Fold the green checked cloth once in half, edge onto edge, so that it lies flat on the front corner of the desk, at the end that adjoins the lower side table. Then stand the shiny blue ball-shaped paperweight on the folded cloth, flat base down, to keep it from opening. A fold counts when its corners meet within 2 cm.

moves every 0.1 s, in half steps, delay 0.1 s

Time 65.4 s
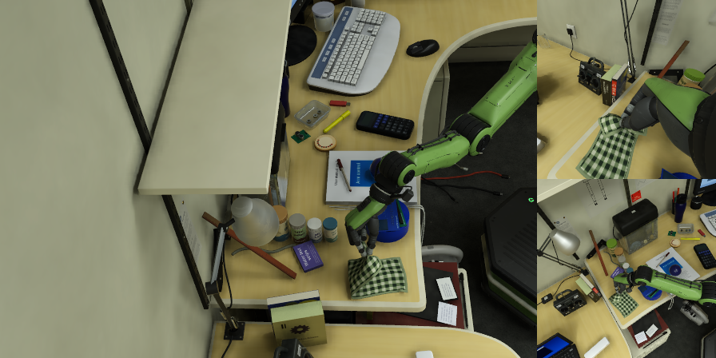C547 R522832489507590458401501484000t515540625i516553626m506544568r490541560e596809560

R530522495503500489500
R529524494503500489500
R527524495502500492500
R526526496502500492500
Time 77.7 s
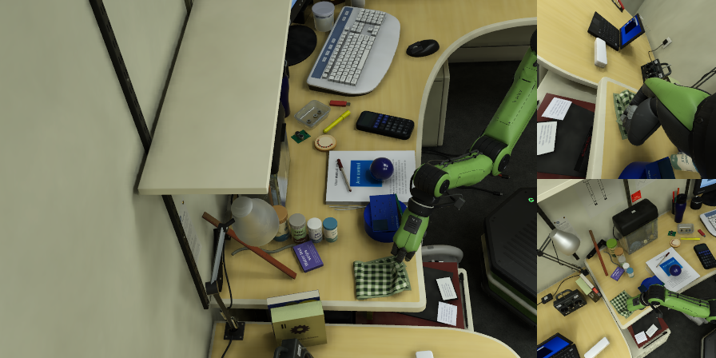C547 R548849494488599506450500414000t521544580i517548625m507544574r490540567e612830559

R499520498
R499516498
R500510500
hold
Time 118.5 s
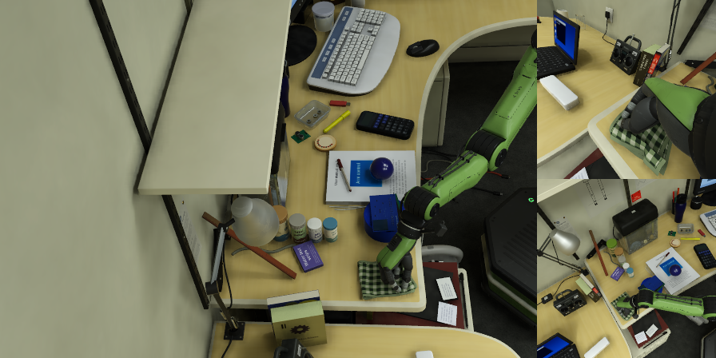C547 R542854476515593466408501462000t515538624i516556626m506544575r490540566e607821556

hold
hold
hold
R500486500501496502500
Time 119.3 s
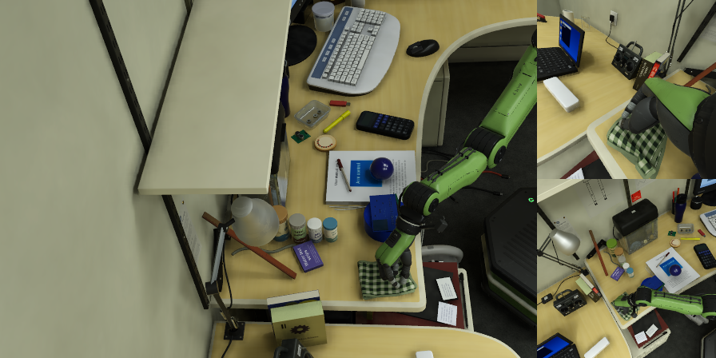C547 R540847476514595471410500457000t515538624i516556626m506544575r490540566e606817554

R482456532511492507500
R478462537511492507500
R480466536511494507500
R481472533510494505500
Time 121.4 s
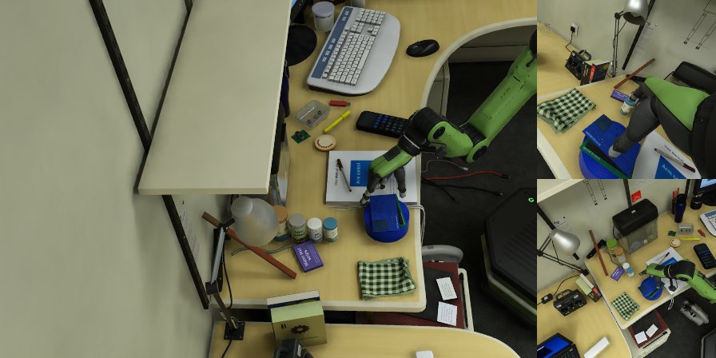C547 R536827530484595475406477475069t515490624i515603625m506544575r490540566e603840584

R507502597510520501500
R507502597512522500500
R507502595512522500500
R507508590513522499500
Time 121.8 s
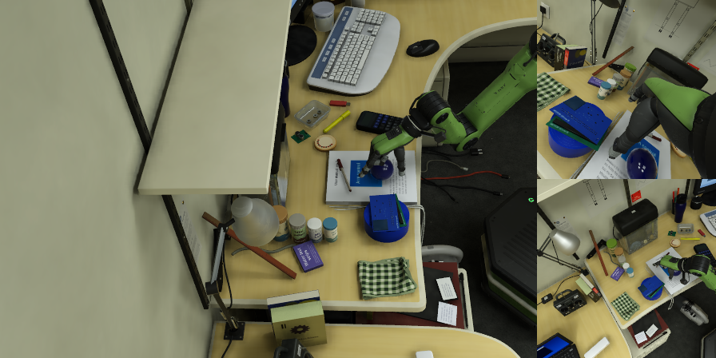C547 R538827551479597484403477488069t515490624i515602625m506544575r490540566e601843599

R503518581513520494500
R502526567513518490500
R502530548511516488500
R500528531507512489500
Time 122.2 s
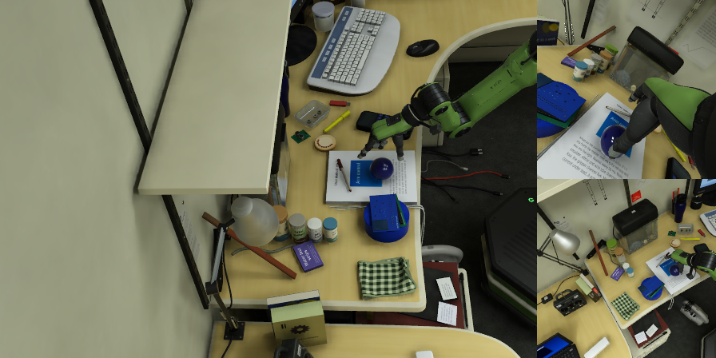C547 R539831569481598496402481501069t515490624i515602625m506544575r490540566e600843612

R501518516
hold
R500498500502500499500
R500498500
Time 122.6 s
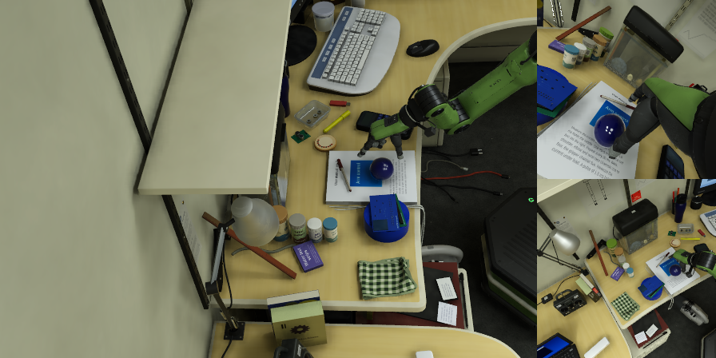C547 R540835573486599500401486506069t515490624i515602625m506544575r490540566e600843615

R500500500500500500500
R500500500
Ri501502500m500500504
Rt500499500i503502500m499502521r500499513
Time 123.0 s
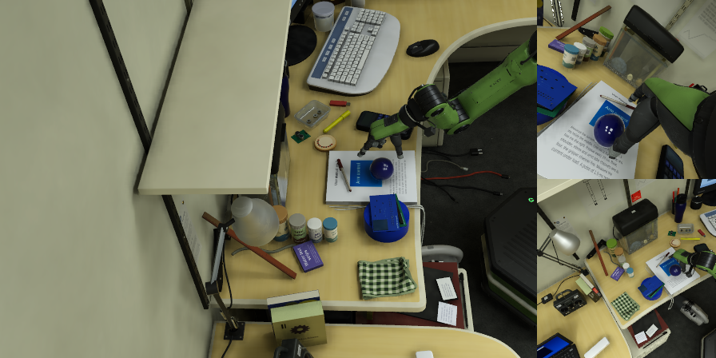C547 R540835573486599500401486506069t515490624i515602625m506544575r490540566e600843614

Rt500498499i505502499m498523541r499507537
Ri505502500m498555543r497544553
Rm499552527r498561540
Rm500534508r499551515
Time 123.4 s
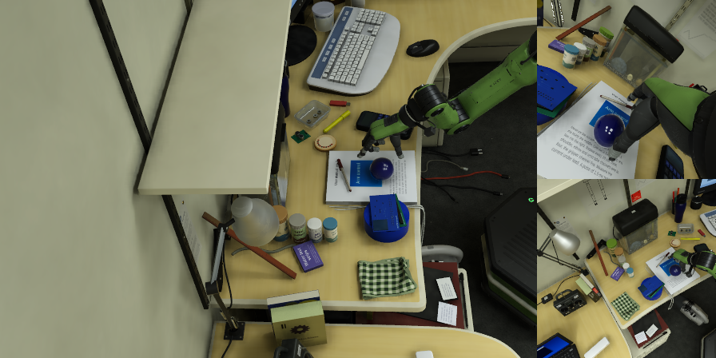C547 R540835573486599500401486506082t515488623i520603625m504567618r489550607e600843614

Rm500516499
Rm500508499r500512498
hold
R502508496499500498500t500501500i500499500m500499500r500503499
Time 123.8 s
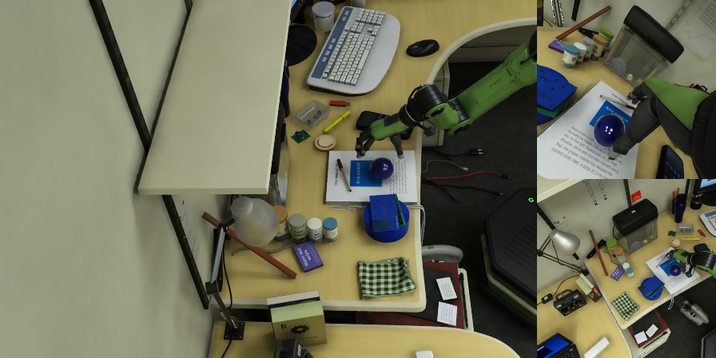C547 R540834573486599500401486505096t515489623i521605625m504605625r488602622e600843614

R504524488500498496500t500501501m500499500
R505540485500496493500m500499500
R503546489501496494500i500503499
R501544494501498494500
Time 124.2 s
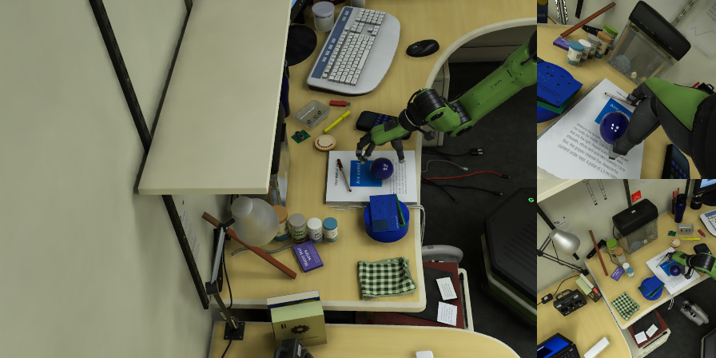C547 R540839571489599500401489504096t515489623i521600626m504605625r488605622e602845613

R501538497501498494500
R502528499
R500512500
hold
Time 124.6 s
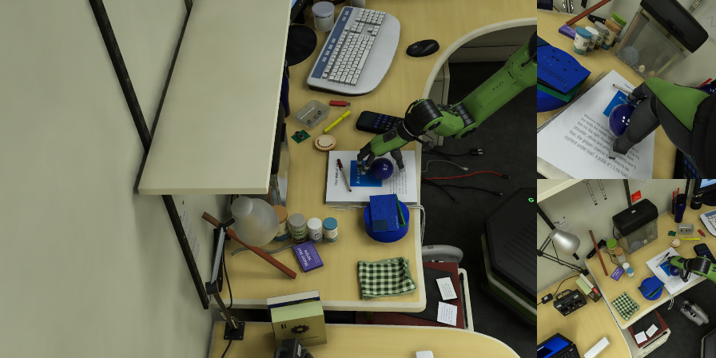C547 R541847571493600501400493502096t515489623i521601626m504605625r488605621e605848614

hold
hold
Rt500510501i500495500m500492500r500492500
Rt500515501i500491500m500488500r500488500
Rt500513500m500488500r500488500
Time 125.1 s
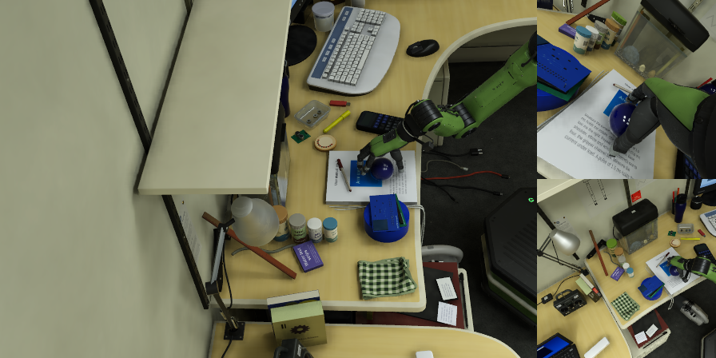C547 R541848571493600500400493502088t515495625i521597627m504600625r488600622e605848614

Rt500510500i500496498m500488500r500488500
Rt500512500i500493499m500488500r500488500
Rt500502500i500490500m500488500r500489500
Ri500489500m500501500r500495500
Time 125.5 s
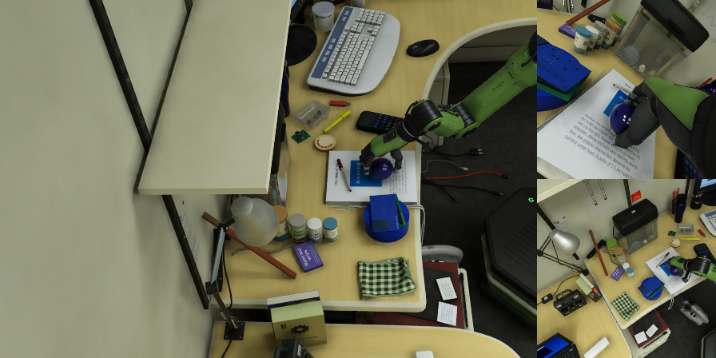C547 R541848571493600500400493502064t515507625i521587626m504586625r488584622e605848614

Rt500516499i500496500m500496499r499500500
Rt502537494i500489499m500492498
Rt504551486i499479497m500486497
Rt503546487i499476497m501484497
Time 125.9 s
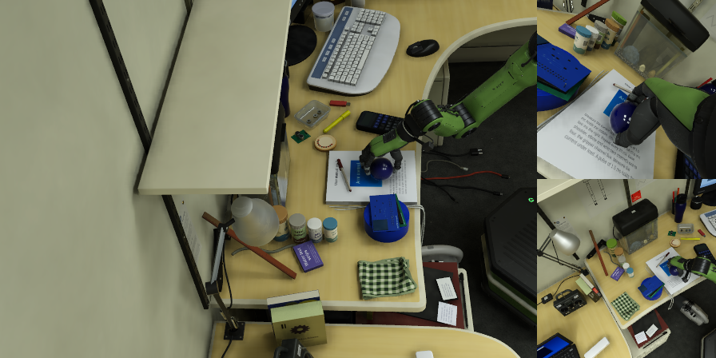C547 R541848571493600501400493502061t516511624i521586626m504587625r487582622e605848615

Rt503546485i499472495m501480496r501496500
hold
Rt503544487i499473496r501493499
Rt502541489i499475497m501482497
R502490499500498504500t501536492i499479498m501484498r500495499
R503472501500492512500t501532493i499482498m501485498r500496500
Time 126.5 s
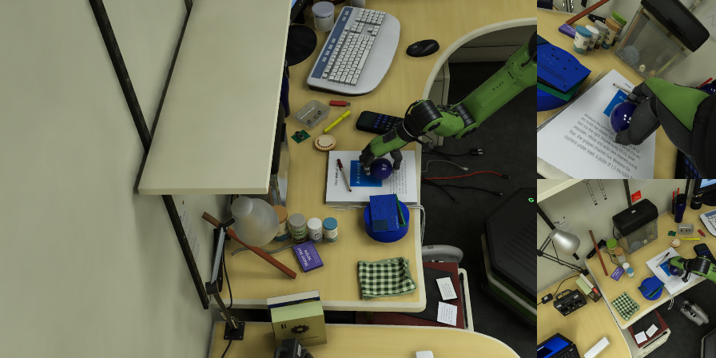C547 R541847571492600500400492502060t516511625i522585626m503586625r487580621e605848615

R503450501500488519500t500529494i499484498m501486498
R506434501501484525500t500528495i499485499m501487498
R506426491501482528500t500529495
R503426475496480528500t500532494i499484499
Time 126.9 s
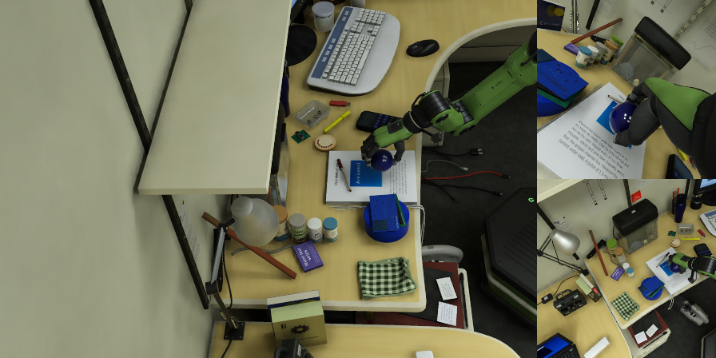C547 R541835570475597499404475491061t516509624i521585625m504585625r487580622e604847617

R499434453490480522500t501536492i499482498m501486498r501496499
R497454427487478513500t501540490i499480497m501485497
R493472410487478506500t502542489i499479497r501495499
R492486401488478500500
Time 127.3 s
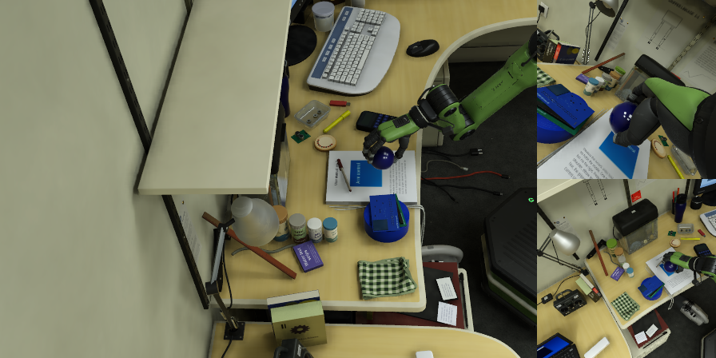C547 R540825558465593488409463480060t516510624i522584625m504585625r488580621e603846611

R491494399489480497500t501541490
R491496399491480496500t501540491i499480498r500496500
R492498397494480494500t501538491i499482498m501486498
R492498397495480496500t501536492i499483498m501487498
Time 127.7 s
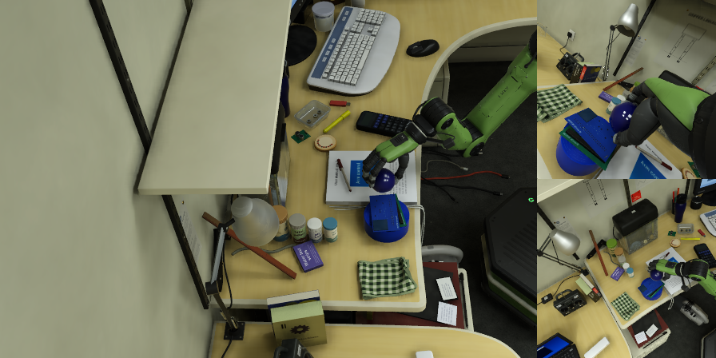C547 R538824536470593477412464469060t516510624i522584625m504585625r487580622e605845593

R492498397498480497500t501535493
R493498398501480497500t501534493i498484498
R492496397502480496500
R492498397503480498500t500533493m501488498
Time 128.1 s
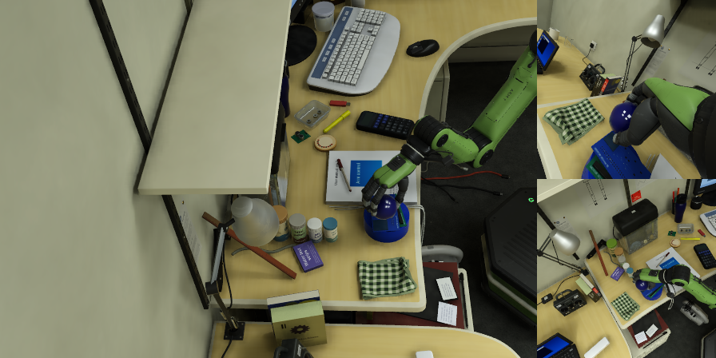C547 R536824514477593473417467456060t516509624i521584625m504585625r487579622e606839576

R492504397507480496500
R491518399512480493500
R493536413516480492500t501536492i499483498m501487498
R494562438521482492500
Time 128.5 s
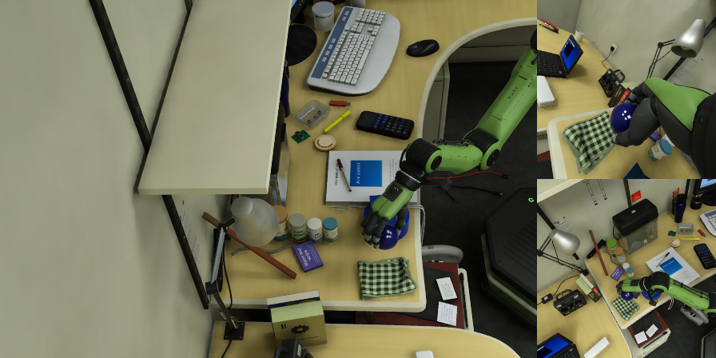C547 R534829490487597478424476440060t516509624i521584625m504585625r487579622e605824560

R496576463521486492500
R499576484517490494500
R500566496514492496500
R501554502512494497500
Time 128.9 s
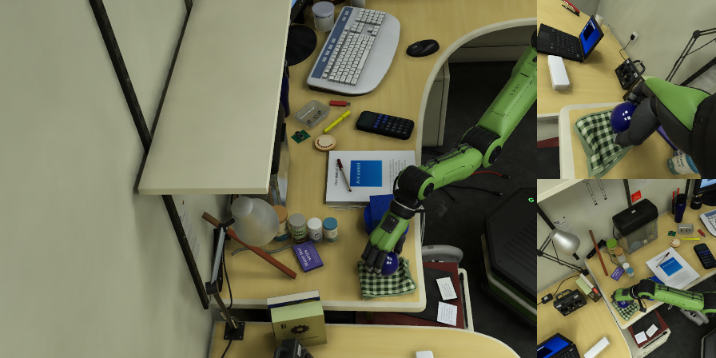C547 R534843485493599490428488431060t516509624i521584625m504585625r487579622e604819557

R501534502506496499500
R500514500503498501500
hold
R501496502500500500500t500535493
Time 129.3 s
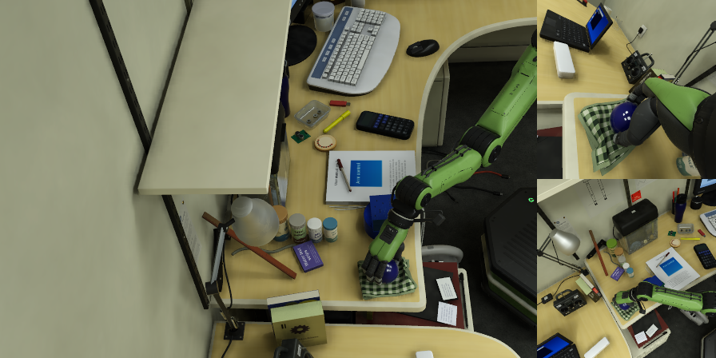C547 R534850486494600494431491429060t516510624i521584625m504585625r487579622e604818557

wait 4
Rt501536492
R499496503
hold
hold
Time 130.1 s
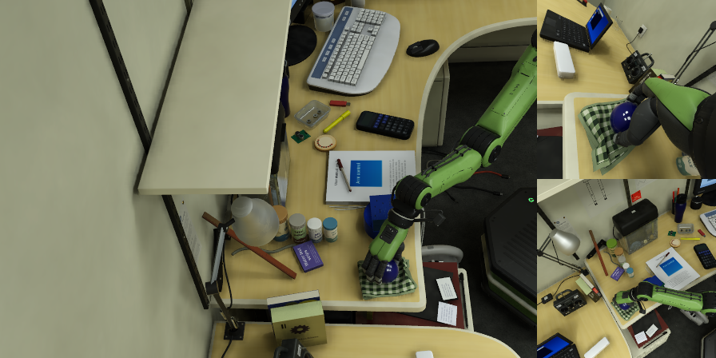C547 R534850486494600494430491429060t516510624i521584625m504585625r487579622e604818557

hold
R500500500
R500504500502500499500
R500506500
R500504500
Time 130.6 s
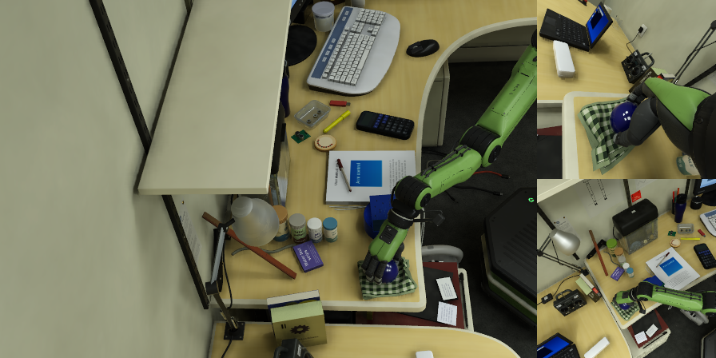C547 R534851486494600495430492429060t516510624i521584625m504585625r487579622e603818557

R503506501
R503506501
R500498500
hold
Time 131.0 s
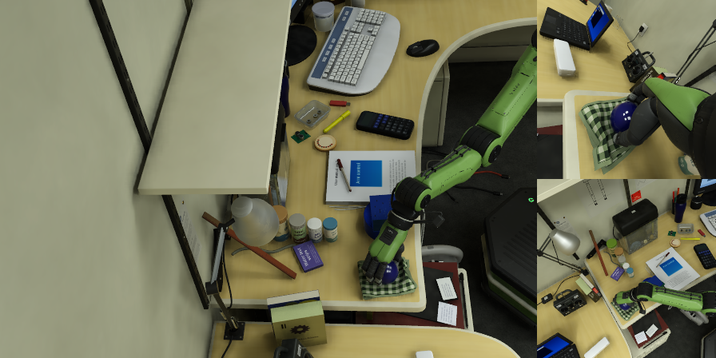C547 R534852486494600494430492429060t515510624i521584625m504585625r487579622e604818557

R500498500
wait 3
Rt500534493
R500500500t500517499i499492500m501494500r500498500
Rt500499500i500501500m500500501r500501500
Rt500499500i500502500m500502500r500502500
Rt500498500i500503500m500503500r500503500
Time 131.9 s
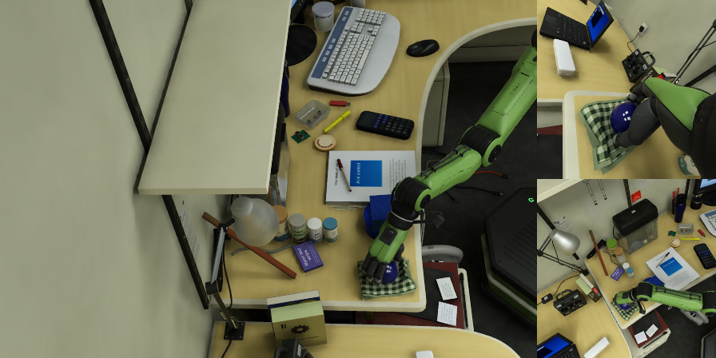C547 R534851486494600495430492429064t515507624i521586625m504587626r487581622e603818557

Rt500497500i500503500m500504500r500504500
Rt500491500i500508500m500508500r500511500
Rt500491500i500509500m500508500r500512500
Rt500495500i500504500m500503500
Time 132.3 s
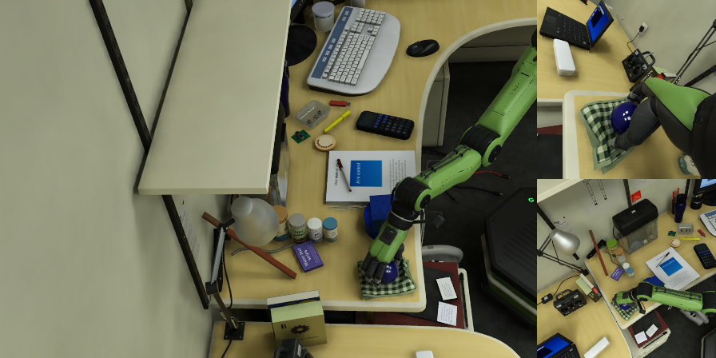C547 R534851486494600495430492429077t515501625i521592626m504593626r487589622e603818557

hold
Rt500501500
Rm500500499
Rt500501500r501500500
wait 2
R502486499
R500466500
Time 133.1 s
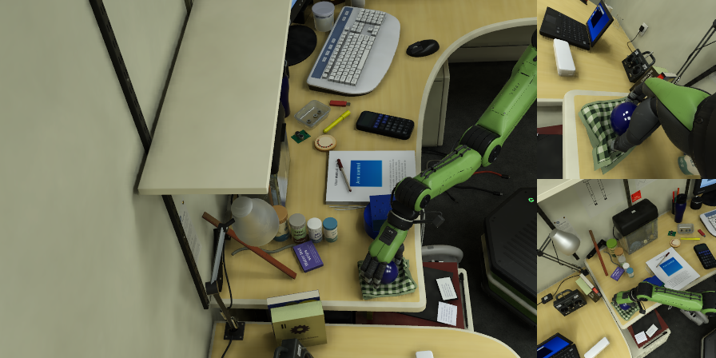C547 R534852486494600495430492429081t515499624i521594626m504595625r488595622e603818557

R500442500
R500424500
R504414502
R509406506
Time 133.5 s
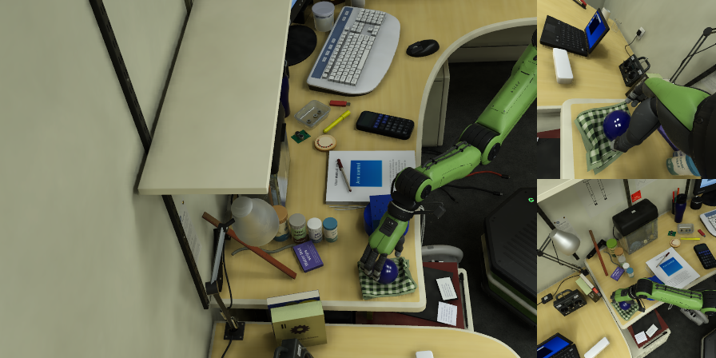C547 R534841486494600495430492429081t515499624i521594626m504595625r488595622e602814556

R522414519
R538430538
R553454554
R563472562502498499500
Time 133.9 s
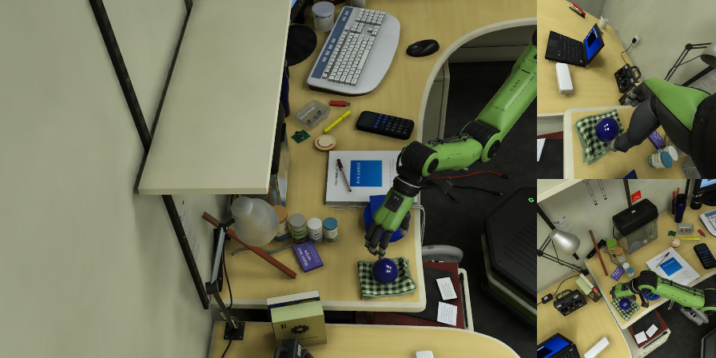C547 R538822490494600494430492429081t515499624i521594626m504595625r488595622e602812556

R563484562
R558490556
R549492547
R540494538
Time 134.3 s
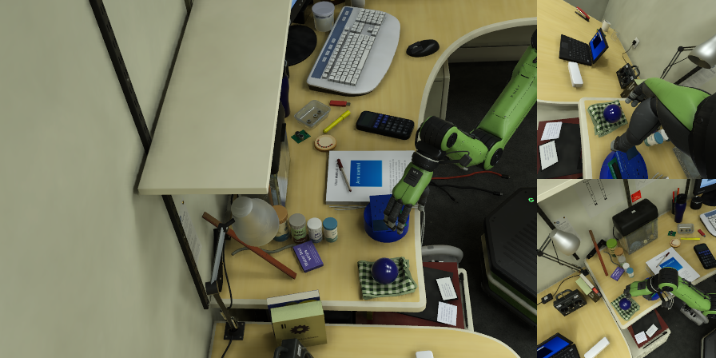C547 R551817503494600494431492428081t515499624i521594626m504595625r488595622e606823559

R526496526
R512500511
hold
hold
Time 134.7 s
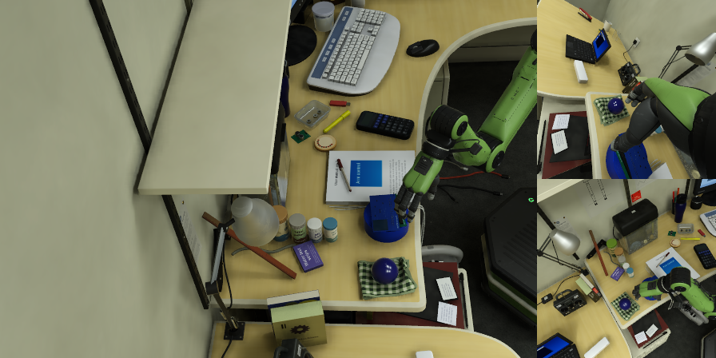C547 R557816509494600495431492428081t515499624i521594626m504595625r488595622e608827560

hold
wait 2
R501500497
hold
R501500497500500500500
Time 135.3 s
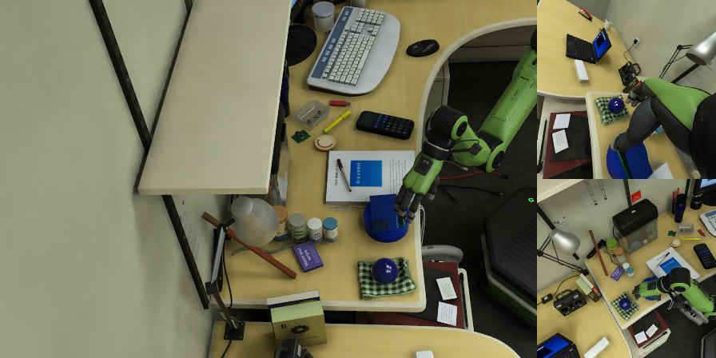C547 R557816509495600495431493428081t515499624i521594626m504595625r488595622e608827560

R500500500
hold
hold
hold
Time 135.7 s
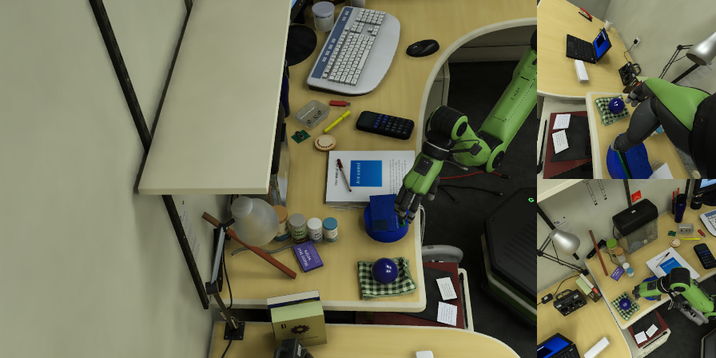C547 R557816509495600495431493428081t515499624i521594626m504595625r488595622e608827560

hold
hold
hold
hold
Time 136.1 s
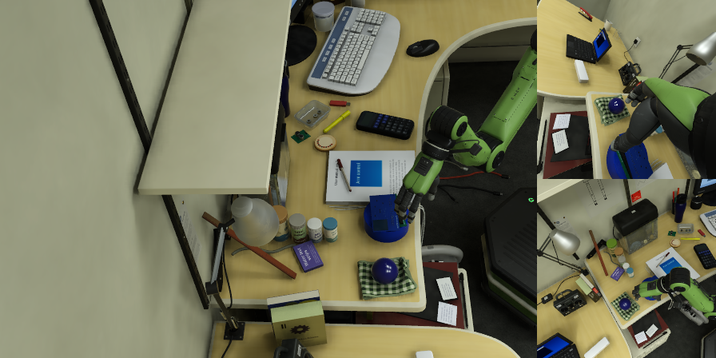C547 R557816509495600495431493428081t515499624i521594626m504595625r488595622e608827560

done
